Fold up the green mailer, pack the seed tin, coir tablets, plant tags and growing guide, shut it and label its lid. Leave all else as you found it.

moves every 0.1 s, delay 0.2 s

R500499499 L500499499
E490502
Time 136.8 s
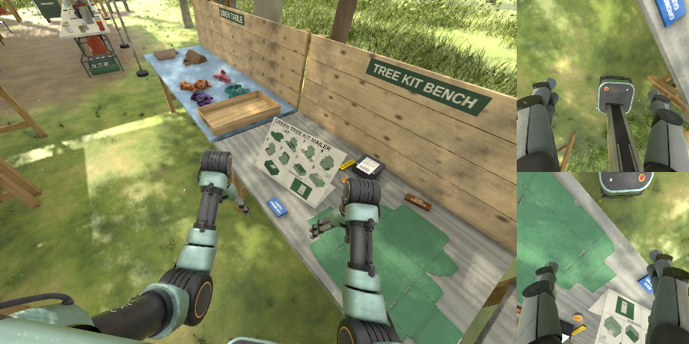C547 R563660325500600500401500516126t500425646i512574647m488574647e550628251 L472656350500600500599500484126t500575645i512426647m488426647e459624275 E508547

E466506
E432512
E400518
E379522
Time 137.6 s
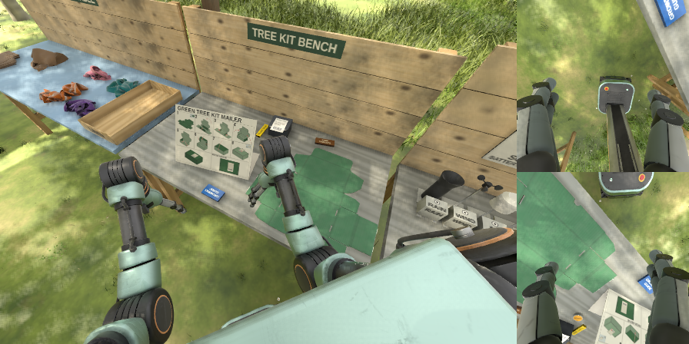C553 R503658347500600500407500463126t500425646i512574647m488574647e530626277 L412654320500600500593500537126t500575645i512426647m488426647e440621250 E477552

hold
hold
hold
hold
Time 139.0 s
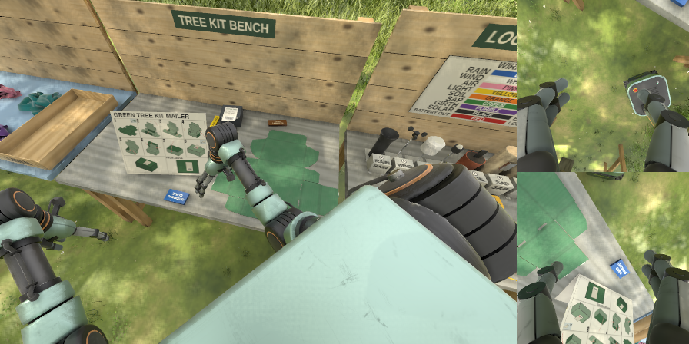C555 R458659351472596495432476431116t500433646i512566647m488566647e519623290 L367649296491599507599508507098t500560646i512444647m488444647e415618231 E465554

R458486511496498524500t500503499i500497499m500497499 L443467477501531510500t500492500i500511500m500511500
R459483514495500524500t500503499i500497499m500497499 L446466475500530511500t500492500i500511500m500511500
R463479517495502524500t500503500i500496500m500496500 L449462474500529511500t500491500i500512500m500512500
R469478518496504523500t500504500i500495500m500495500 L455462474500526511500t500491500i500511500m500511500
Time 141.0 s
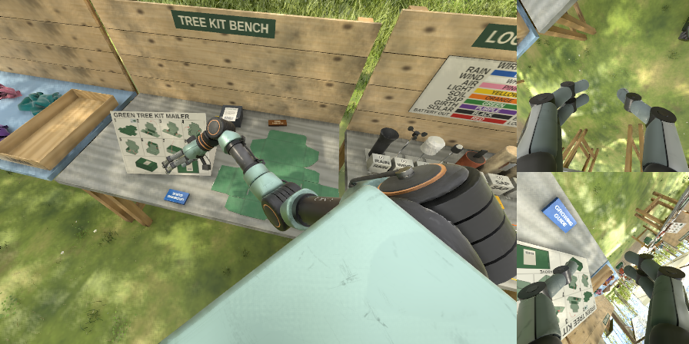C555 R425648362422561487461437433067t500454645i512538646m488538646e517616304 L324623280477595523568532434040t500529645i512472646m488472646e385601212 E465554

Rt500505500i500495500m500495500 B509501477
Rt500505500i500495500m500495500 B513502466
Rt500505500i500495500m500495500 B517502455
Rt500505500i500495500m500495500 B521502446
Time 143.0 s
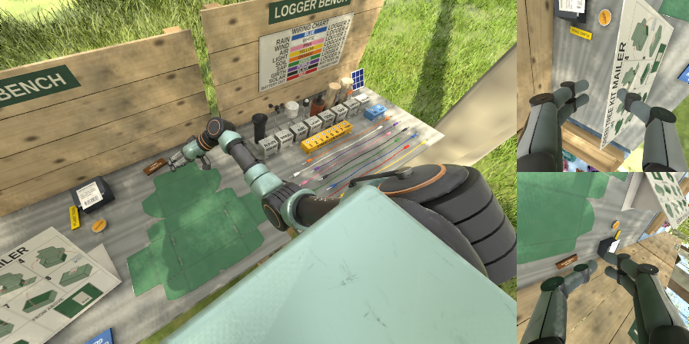C555 R426648362422561486462436433008t500484645i512509647m488509647e517616304 L324623280477595522568532434040t500529645i512472646m488472646e385601211 E465554

Rt500505500
Rt500505500
Rt500501499i500499499m500499499
Rt500507496i500494497m500494497
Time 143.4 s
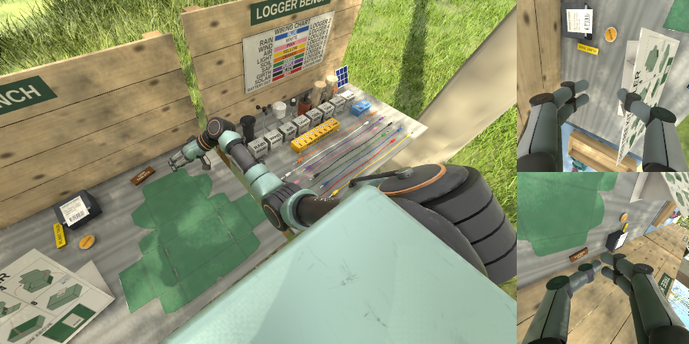C555 R426648362422561486462436433000t500491645i512504647m488505647e517616304 L324623279477595522568532434040t500529645i512472646m488472646e385601211 E465554

Rt500515492i500488494m500488494
Rt500522488i500482491m500482491
Rt500514492i500488494m500488494
Rt500507496i500494497m500494497
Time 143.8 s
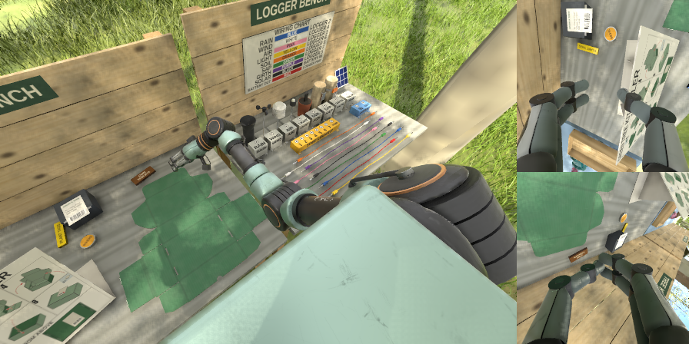C555 R425647362422561487461437433000t500495644i512502645m488502645e517616305 L324623280477595523568532434040t500529645i512472646m488472646e384601212 E465554

Rt500500499i500499500m500499500
Rt500498501i500502501m500502501
Rt500499500
E510501
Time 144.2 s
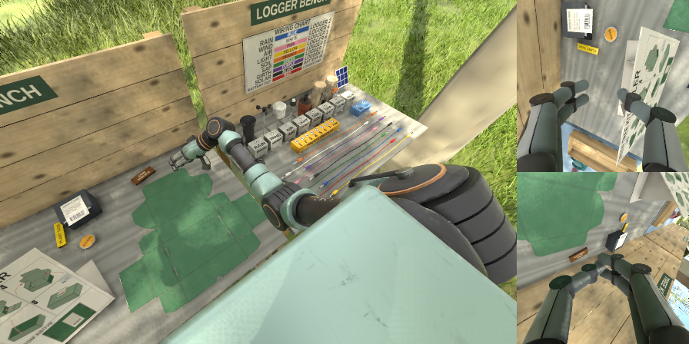C555 R425647362422561487462437433000t500495644i512501645m488501645e517616304 L324623280477595523568532434040t500529645i512472646m488472646e385601211 E465554

E535502
E569503
E602504
E621505
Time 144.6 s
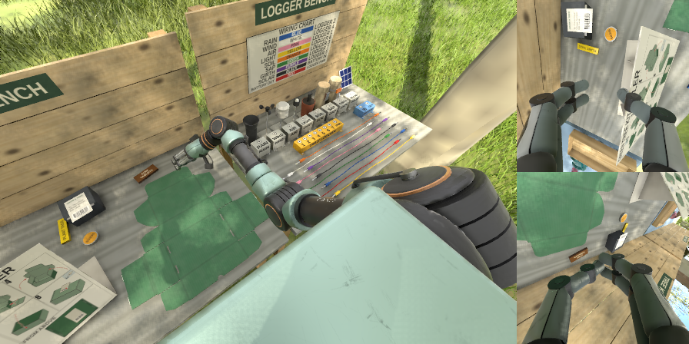C555 R430647365422561489459437434000t500494644i512503646m488503646e519616304 L326623286478595523566532432040t500529645i512472646m488472646e384601216 E467555

Ri500499500m500499500 E623505
Rt500501500 E607504
E573503
hold
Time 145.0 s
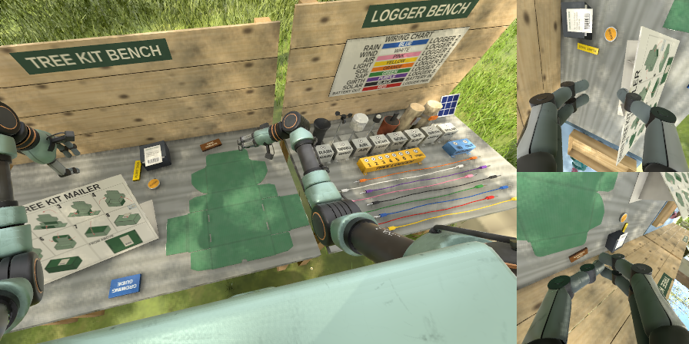C556 R495647381425561524435437459000t500493644i512502646m488502646e549615287 L367623355490595531530532410040t500529645i512472646m488472646e389601266 E492556

hold
hold
hold
hold
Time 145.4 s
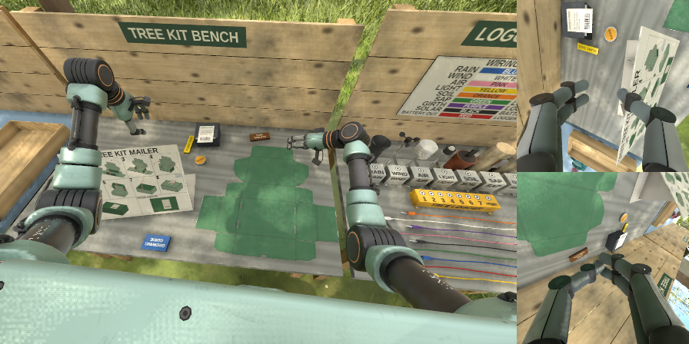C556 R532647377433561542426437476000t500494644i512502646m488502646e561615273 L401623383498595532507532405040t500529645i512472646m488472646e401601292 E507556

hold
L497519487500499500500
L494537476
L495541473500499501500t500496499i500503500m500503500
L498531478t500497500
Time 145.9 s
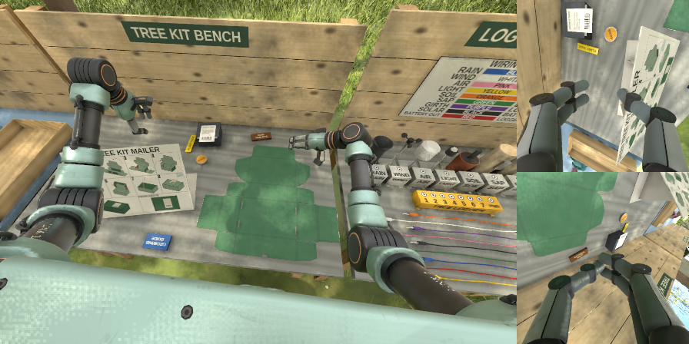C557 R533647376433561542426437476000t500494644i512502646m488502646e561615272 L402625383498595532506532406040t500529645i512472646m488472646e400602290 E507556

L501524483t500495500i500504500m500504500
L502520486i500504500m500504500
L502512492t500496500i500504500m500504500
L501504496t500496500i500504500m500504500
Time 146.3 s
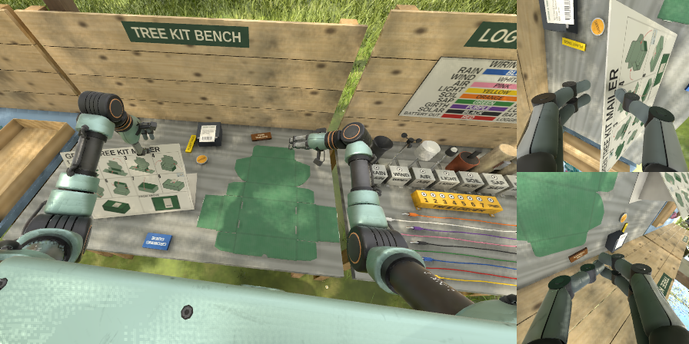C556 R533647376433561542426437476000t500494644i512502646m488502646e562615273 L400640374497595532507532406033t500526645i512475646m488475646e395607279 E507556

Lt500496500i500504500m500504500
Lt500496500i500504500m500504500
Lt500496500i500504500m500504500
Lt500496500i500504500m500504500
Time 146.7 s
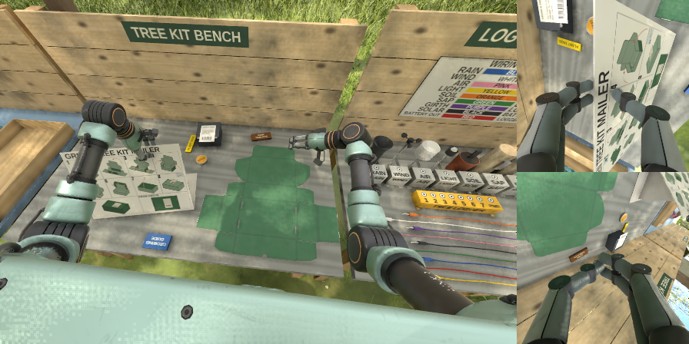C556 R533647376433561542426437476000t500494644i512502646m488502646e562615272 L400643372497595532507532406024t500521645i512480646m488480646e394608276 E507556

Lt500496500i500504500m500504500
Lt500496500i500505500m500505500
Lt500496500i500505500m500505500
Lt500496500i500505500m500505500
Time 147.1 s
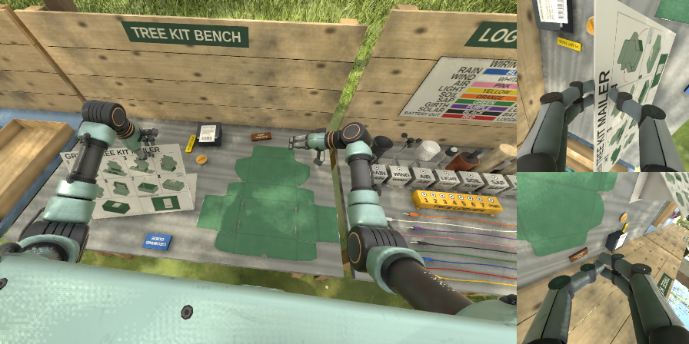C556 R533647376433561542426437476000t500494644i512502646m488502646e562615272 L400643372497595532507532406015t500516645i512484646m488484646e394608276 E507556

Lt500496500i500501500m500501500
Lt500495498i500505498m500505498
Lt500486493i500512495m500512495
Lt500479488i500519491m500519491
Lt500480488i500519491m500519491
Lt500480489i500519491m500519491
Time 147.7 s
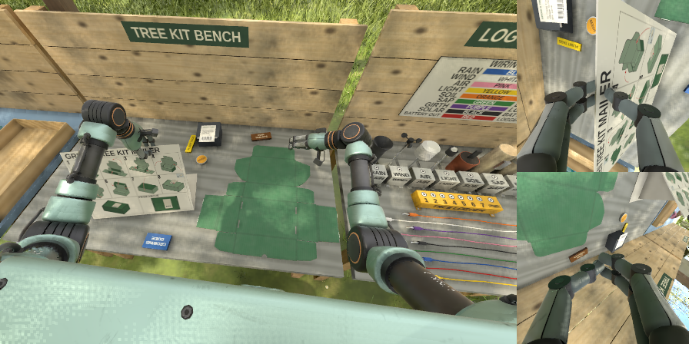C556 R533647376433561542426437476000t500494644i512502646m488502646e562615272 L400643372497595532507532405005t500510644i512488646m488488647e394608276 E507556

Lt500481490m500519491
Li500519491
hold
hold
L501498500
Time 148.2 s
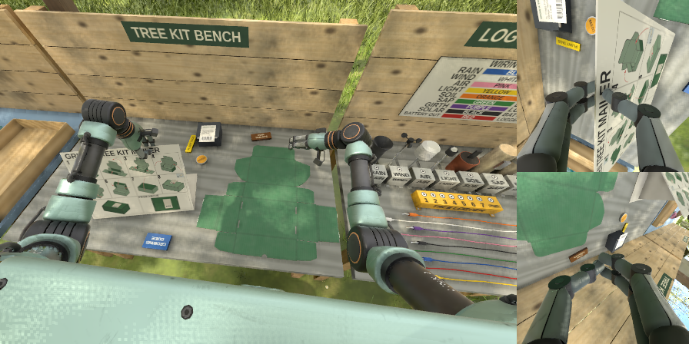C556 R533647376433561542426437476000t500494644i512502646m488502646e562615272 L400643372497595531507531405002t500508643i512489646m488489646e395608277 E507556

hold
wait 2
L496498499
L490498498
L482499497
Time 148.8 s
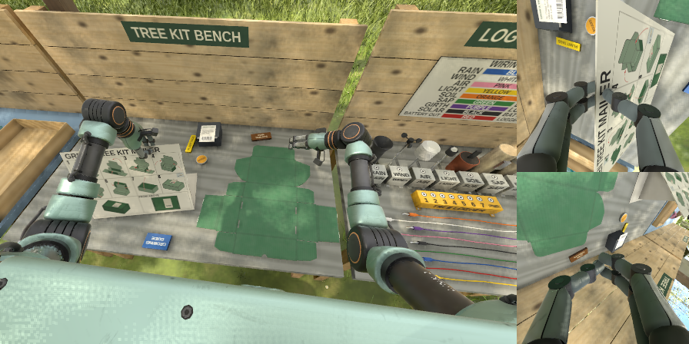C556 R533647376433561542426437476000t500494644i512502646m488502646e562615272 L400643372497595531507531405002t500508643i512489646m488489646e395608277 E507556

L476500495t500482491i500520490m500519490
L466500495
L459499494
L456499494
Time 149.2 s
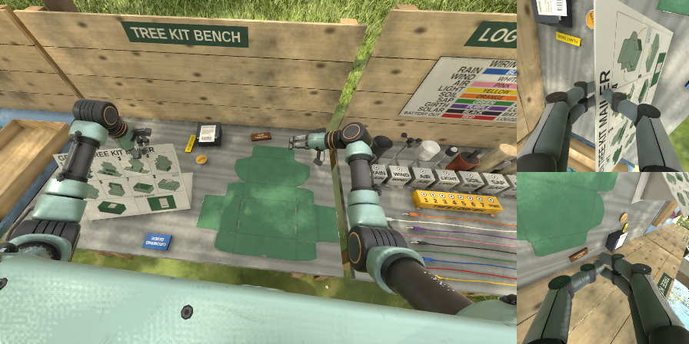C556 R533647376433561542426437476000t500494644i512502646m488502646e561615272 L394643372497595531507531405001t500508643i512489646m488489646e390605276 E507556

L456499494
L456499495502500500500
L456499495
L457499495
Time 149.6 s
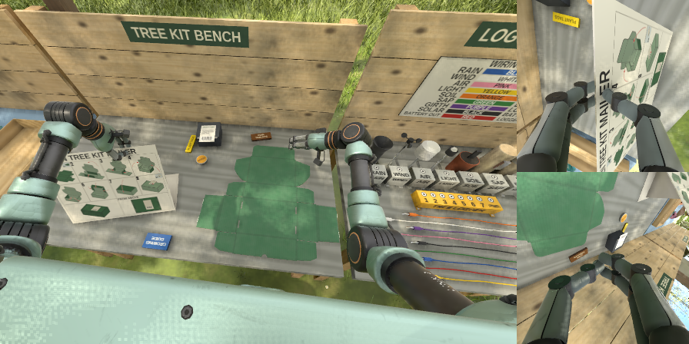C556 R533647376433561542426437476000t500494644i512502646m488502646e562615272 L377643370498595531508531405001t500508643i512489646m488490646e381597273 E507556

L459499495
L464499495t500483492i500521489
L472499496
L479499497
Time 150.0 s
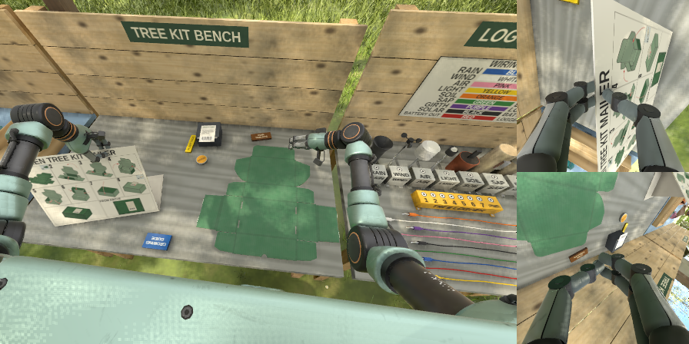C556 R533647377433561542426437476000t500494644i512502646m488502646e561615273 L359643369498595531508531405002t500508643i512489647m488490646e376590273 E507556

L485499497
L493499498
L498499499
hold
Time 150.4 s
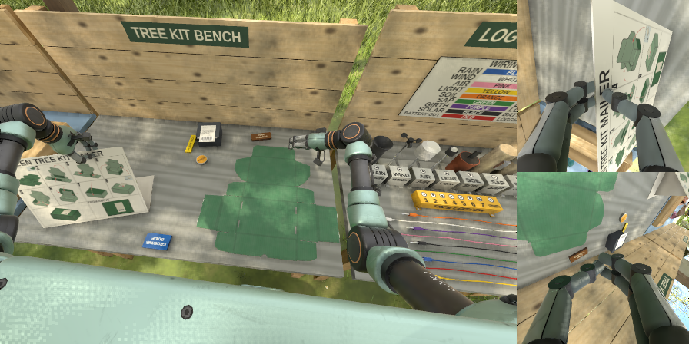C556 R533647377433561542426437476000t500494644i512502646m488502646e562615272 L349643368498595531508531405002t500508643i512489647m488490646e375588274 E507556

hold
Lt500487494i500517492m500515493
Lt500496498i500506498m500505498
R500500500 Lt500501500i500499500m500499500
Lt500502500i500498500m500498500
Lt500504500i500497499m500497499
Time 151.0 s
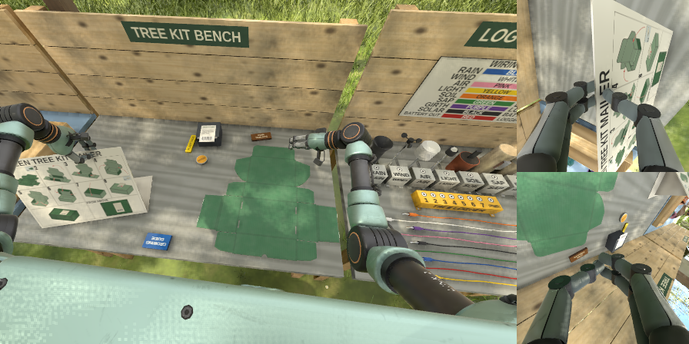C556 R533647377433561542426437476000t500494644i512502646m488502646e562615272 L348643368498595531508531405003t500508643i512488647m488489646e375588274 E507556

Lt500505500i500497499m500496499
Lt500511502i500493500m500492500
L502496499t500508502i500494500
L501488503t500508502i500494500m500493501
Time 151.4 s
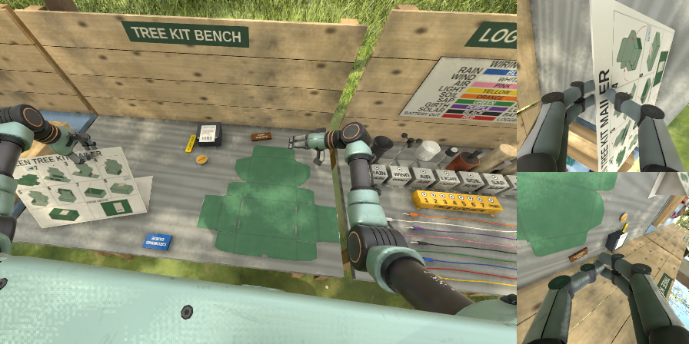C556 R533647377433561542426437476000t500494644i512502646m488502646e562615273 L348643368497595532508532406012t500513643i512484647m488485646e375588273 E507556

L501480509t500505501m500496500
L503475514500499499500m500498500
L508474516500497496500t500502500
L520476518499493490500
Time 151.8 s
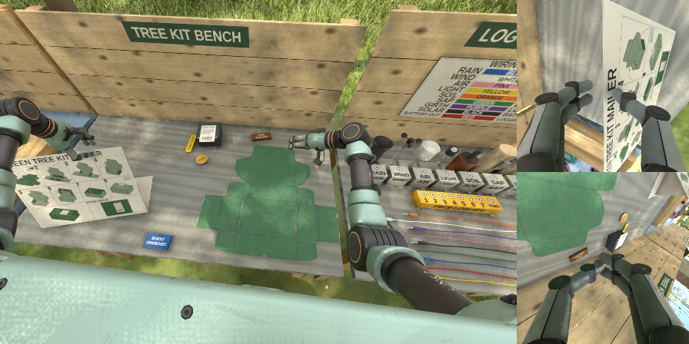C556 R533647377434561543426437476000t500494644i512502646m488502646e562615273 L348638371498595532508532406028t500522645i512477647m488477647e376587276 E507556

L533481519498490485500
L545487520498487482500
L553492521497485480500
L556501520496484480500
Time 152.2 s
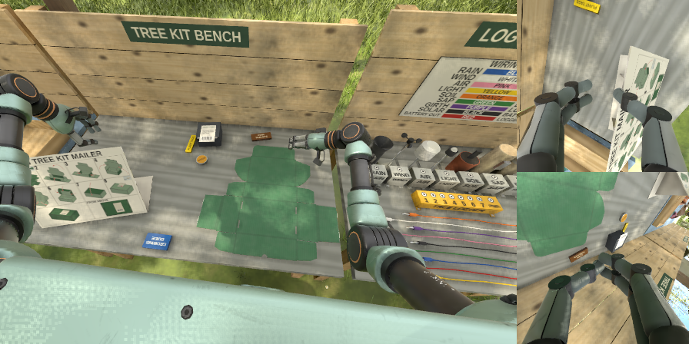C556 R533647377434561543426437476000t500494644i512502646m488502646e562615273 L358630379509595530523528407029t500524645i512477647m488477647e381585286 E507556

L558509521496483481500
R501499499 L556515519496482484500
L557517518496482484500
L559516517495482484500
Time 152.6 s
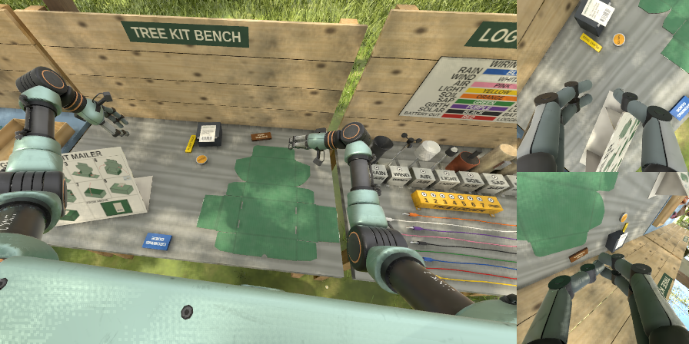C556 R533647377434561542426437476000t500494644i512502646m488502646e562615272 L381632387528591529550512414029t500524645i512477647m488477647e390587295 E507556

L559514516494482484500
L562513514493482484500
L561511512493483484500
L562510510492484484500
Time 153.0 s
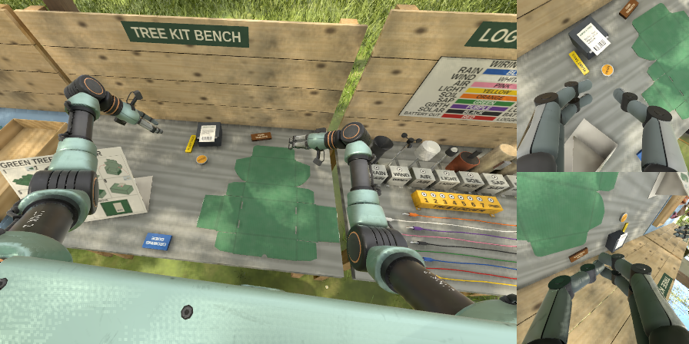C556 R533647377434561543426437476000t500494644i512502646m488502646e562615273 L406639395540586530571492430029t500524645i512477647m488477647e401593299 E507556

L562508509491484484500
L562505508490484484500
L564504506489485484500
L564502504488485484500
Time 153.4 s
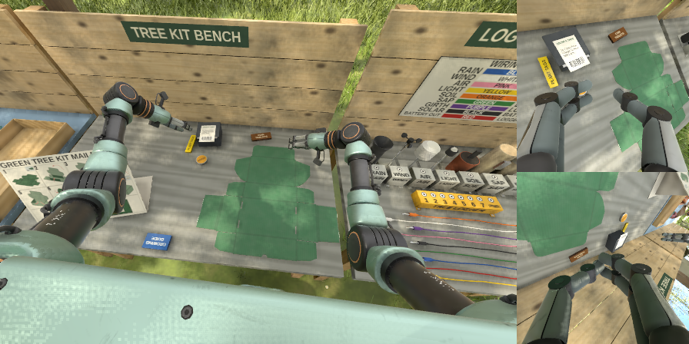C556 R533647377434561542426437476000t500494644i512502646m488502646e561615272 L431643399552580530580467450029t500524645i512477647m488477647e412598301 E507556

L565501502488485484500
L563499501487486484500
L560498499487487485500
L539497499492492490500
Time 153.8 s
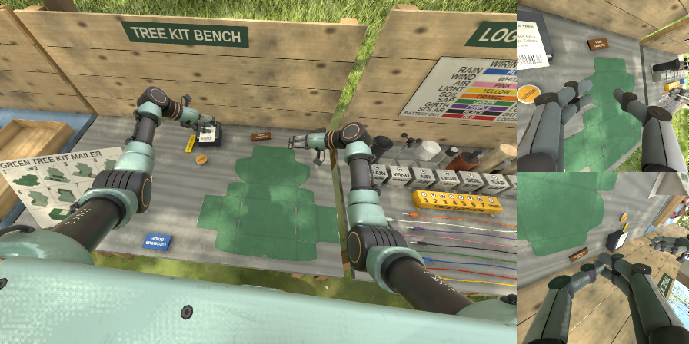C557 R533647377433561542426437476000t500494644i512502646m488502646e561615272 L458644400563572529578442476029t500524645i512477647m488477647e424601303 E507556

hold
hold
L498499498500500500500
hold
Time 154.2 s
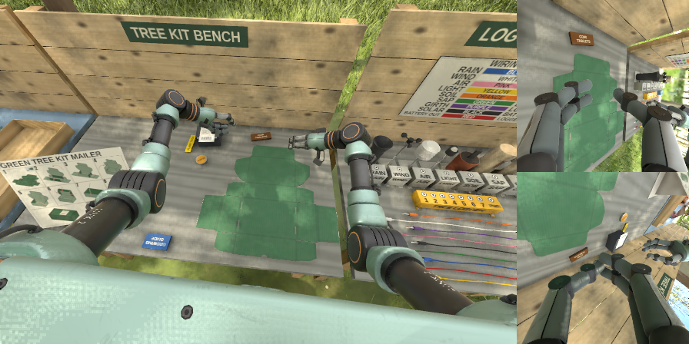C557 R533647377433561542426436476000t500494644i512502646m488502646e561615272 L471644400568568528573432489029t500524645i512477647m488477647e431602304 E507556

hold
hold
hold
L500498498
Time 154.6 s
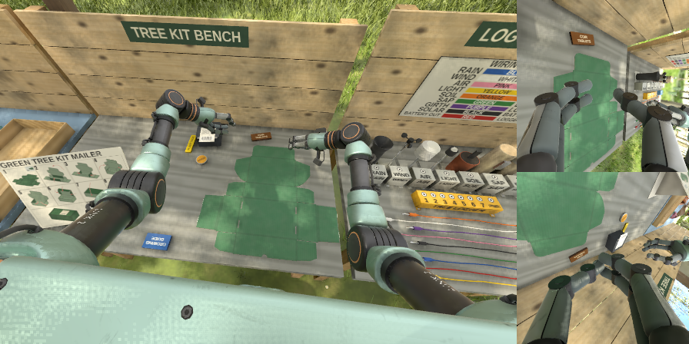C556 R533647377433561542426437476000t500494644i512502646m488502646e561615272 L471644400568568528572432490029t500524645i512477647m488477647e431602304 E507556

R501499499
hold
L500499498
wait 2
R500500498 L500500498
R500504498e500504502 L500504498e501504502
R500510499e500511502 L500510498e501510502
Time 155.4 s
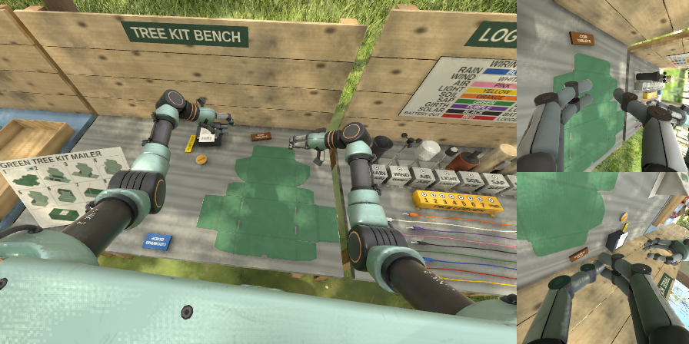C556 R533647377433561542426437476000t500494644i512502646m488502646e561615273 L471644400568568528573432490029t500524645i512477647m488477647e431602303 E507556

R500517499e500518502 L500516499e501517502
R500521499e500520502 L501521499e501519502
R500527499e500521502 L501527499e501520502
R500527499e500521502 L501527498e501520502
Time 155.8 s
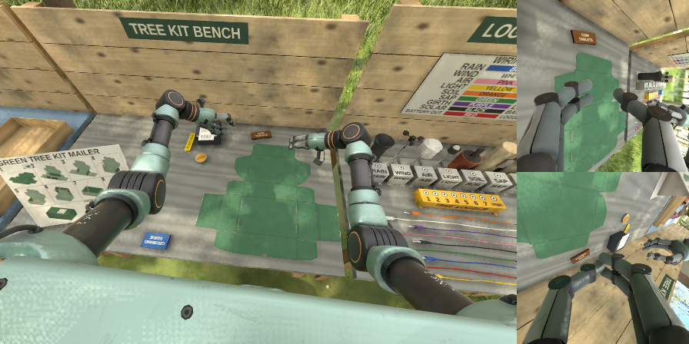C556 R533647377433561543426437476000t500494644i512502646m488502646e561615273 L471644400568568528573432490029t500524645i512477647m488477647e431602304 E507556

R500522499e501520502 L500522498e501520502
R500520498e501520502 L500519498e501520502
R500520498e501521502 L500520498e501520502
R500521498e501521502 L500520499e501519502
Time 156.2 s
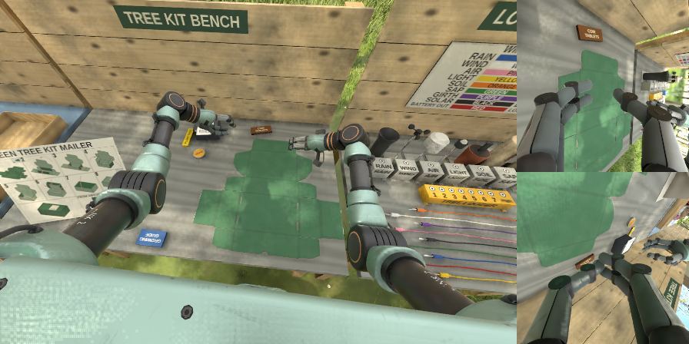C557 R533649377433561543426437476000t500494644i512502646m488502646e561615272 L471646400568568528572432490029t500524645i512477647m488477647e431602303 E507556

R501521499e501521502 L500522499e501520502
R501521499e501520502 L500520499e501520502
R500521499e501521502 L500521498e501520502
R500520499e500520502 L500519498e501520502
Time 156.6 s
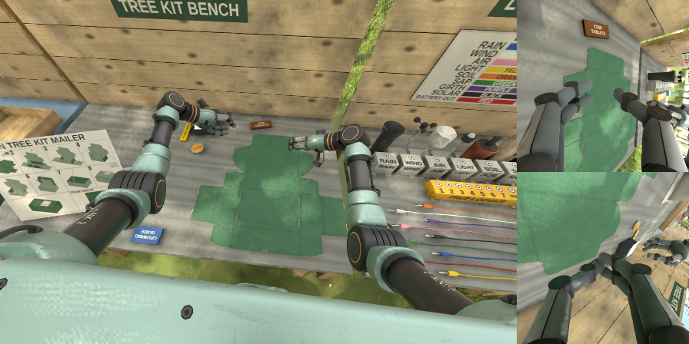C556 R533649377433561542426437476000t500494644i512502646m488502646e561615272 L471646400568568528573432490029t500524645i512477647m488477647e431602304 E507556

R500520499e500520502 L500520499e501520502
R500520499e501521502 L500521499e501520502
R500522499e500522502 L501522499e501521502
R500520499e500521502 L501520499e501521501
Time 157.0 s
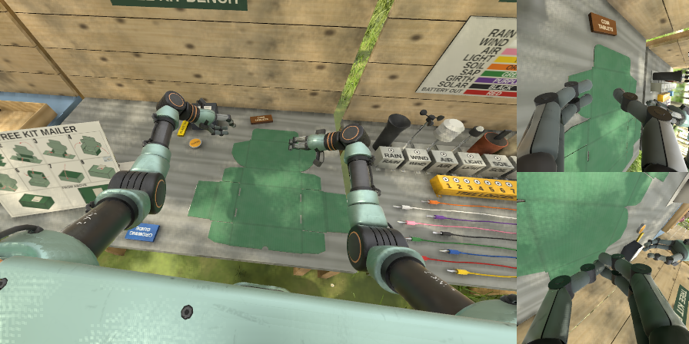C556 R533649377433561543426437476000t500494644i512502646m488502646e561615273 L471645400568568528573432490029t500524645i512477647m488477647e431602304 E507556

R500518499e500522502 L501517498e500521501
R500511498e500517502 L500511498e500517501
R500505498
hold
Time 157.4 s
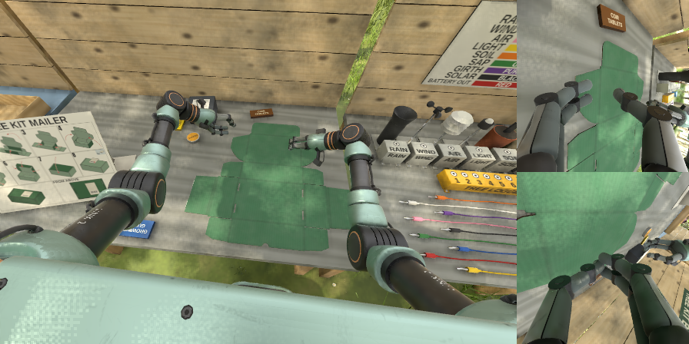C557 R533648377433561542426437476000t500494644i512502646m488502646e561615273 L471645400568568528572432490029t500524645i512477647m488477647e431602304 E507556

hold
hold
hold
R496514498 L497508496500499500500
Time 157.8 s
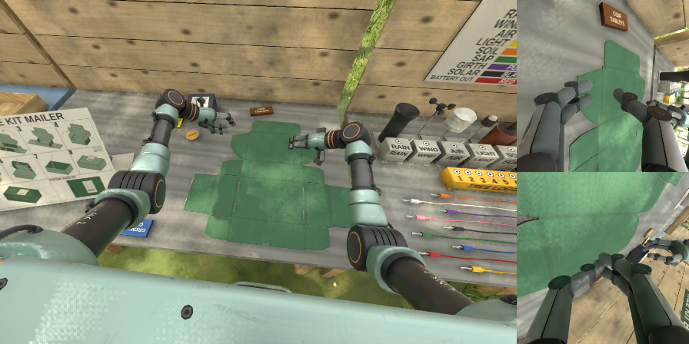C556 R533647377433561543426437476000t500494644i512502646m488502646e561615273 L471644400568568528573432490029t500524645i512477647m488477647e431602304 E507556

R493526496500499500500 L493515493
R494529495 L494518493500499500500
R497521498 L499514496
R500518499 L503513498
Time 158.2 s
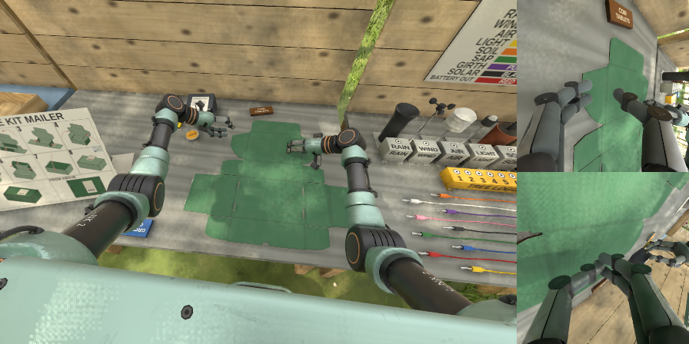C556 R531654376433561542427436476000t500494644i512502646m488502646e560615272 L469648399568568528573432490029t500524645i512477647m488477647e430603302 E507556

R501516499 L504512499
R501510499 L502507499
Rt500502499i500495498m500496498
hold
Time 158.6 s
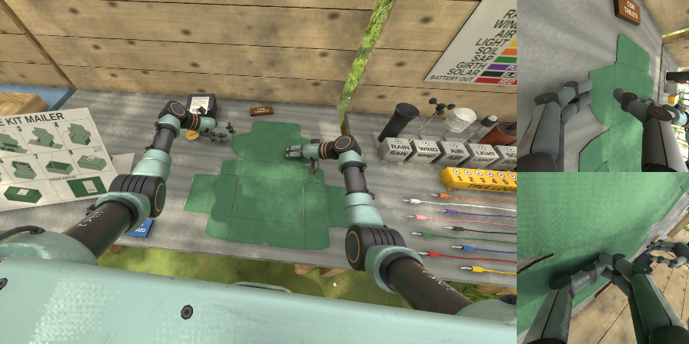C556 R531660377433561542427436475000t500495644i512504647m488503646e560615273 L470653399568568529573432490029t500524645i512477647m488477647e431604303 E507556

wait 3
L500500500
L500500501
hold
hold
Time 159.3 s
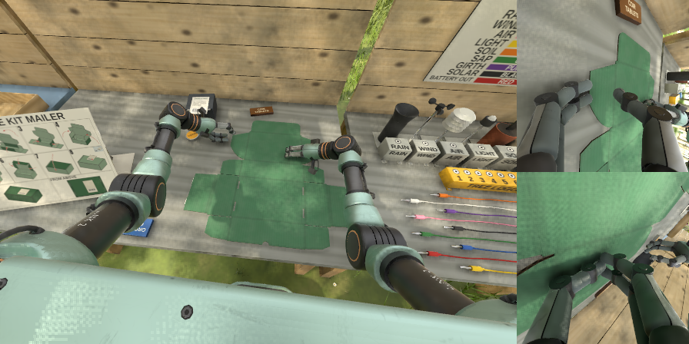C556 R531660377433561542427436475000t500495643i512505646m488502646e561615274 L470654399567568529573432490029t500524645i512477647m488477647e431603303 E507556

hold
R499509498 L503507499
R499510498 L506513499
L506511499
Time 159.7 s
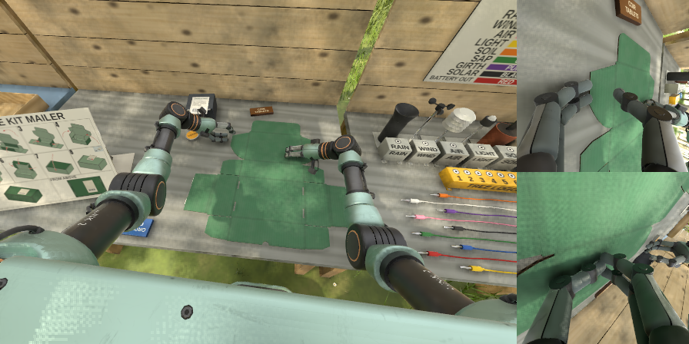C556 R531660377433561542427436475000t500495643i512505646m488502646e561615274 L470654399567568529573432490029t500524645i512477647m488477647e431603304 E507556

Rt500501500
hold
Lm500498501
Lm500497501
L502501499500500499500
L504500499
